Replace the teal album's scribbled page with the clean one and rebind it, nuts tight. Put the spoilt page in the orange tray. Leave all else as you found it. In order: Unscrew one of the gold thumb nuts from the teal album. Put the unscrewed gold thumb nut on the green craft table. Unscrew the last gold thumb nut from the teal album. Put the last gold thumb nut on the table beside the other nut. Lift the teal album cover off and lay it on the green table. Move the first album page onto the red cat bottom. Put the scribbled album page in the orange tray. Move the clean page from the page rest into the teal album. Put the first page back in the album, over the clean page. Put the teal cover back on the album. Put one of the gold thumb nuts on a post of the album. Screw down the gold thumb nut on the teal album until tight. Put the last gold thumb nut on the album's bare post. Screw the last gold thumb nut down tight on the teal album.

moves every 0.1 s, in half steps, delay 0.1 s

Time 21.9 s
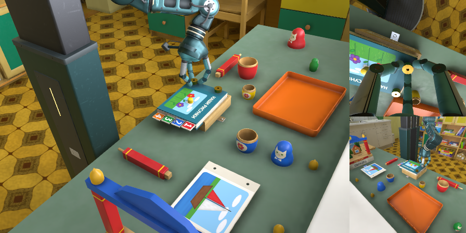C539 R505651483500600499571501570025t500480652i518511652m482511652e455571490

R499500502502406501500t500506498i495497497m505497497
R497500501500384500500t500513495i487493493m513493493
R498500499501382498500t500519491i480489487m519489487
R498500499501382498500t500517492i482490489m519489488
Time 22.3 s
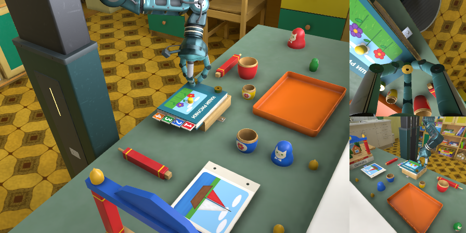C539 R505651484499600500515500599020t500481652i516509651m484509651e448573490

R500500500501382498500
R500498500501382498500
R500498500501386498500
R500500500501402498500
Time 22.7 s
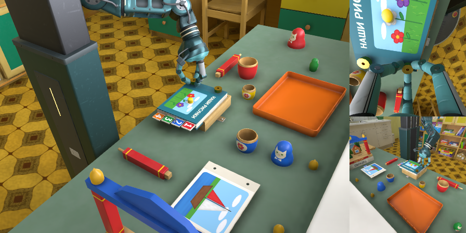C539 R505651484499600500437499577019t500482652i515509651m484509651e434573488

R500500500501416498500
R500498500501428498500t500511495i487493493m513493493
R500498500501452498500t500503498i496498498m504498498
R500500500501484498500t500499500i501500500m499500500
